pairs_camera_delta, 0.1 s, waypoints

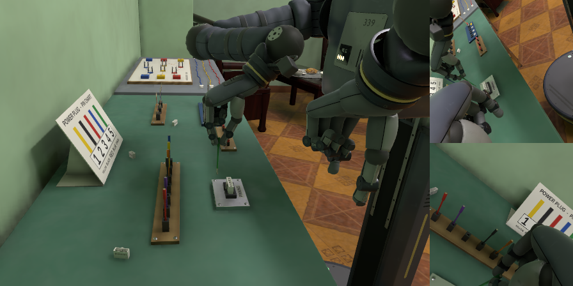R 8 -8 670, -12 92 37, -99 -7 -13, 0, tips 15 38 124, 17 54 125, 6 44 64, -10 41 57, -21 40 52. L 160 42 399, -4 92 39, 10 39 -91, 35, tips 15 -12 125, 15 -81 126, 6 -43 74, -10 -40 66, -21 -39 60. Base. Camera 383, 3 -92 -39

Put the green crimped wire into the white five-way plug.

R: position x=+15 y=+1 z=+4 rotation rx=+1.2 ry=-0.8 rz=-0.6 thumb thumb_x=+1 thumb_y=+9 thumb_z=-3 index index_x=+1 index_y=-8 index_z=-3 middle middle_x=+0 middle_y=+0 middle_z=-1 ring ring_x=+0 ring_y=+0 ring_z=+0 little little_x=+0 little_y=+1 little_z=-1 | L: position x=+0 y=+0 z=+0 rotation rx=+0.2 ry=+0.1 rz=-0.7 grip=+1 thumb thumb_x=+0 thumb_y=+0 thumb_z=+0 index index_x=+0 index_y=+0 index_z=+0 middle middle_x=+0 middle_y=+0 middle_z=+0 ring ring_x=+0 ring_y=+0 ring_z=+0 little little_x=+0 little_y=+0 little_z=+0 | base forward=+0 left=+0 turn_left=+0.0
